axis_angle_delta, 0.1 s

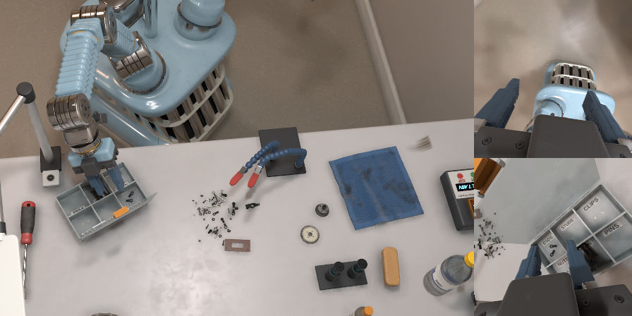R 371 -621 102, 49 -9 -87, -70 -63 -33, 39. L 424 202 126, 0 0 -100, 0 -100 0, 94. Camera 825 -997 1429, -18 42 -89, 80 59 11

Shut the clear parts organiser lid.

right position: 1.8 0.5 1.8; rotation: 0.43 -0.33 -0.84 19.1; gripper: 4.8
left position: 0.0 0.0 0.0; rotation: -0.83 -0.56 0.00 0.1
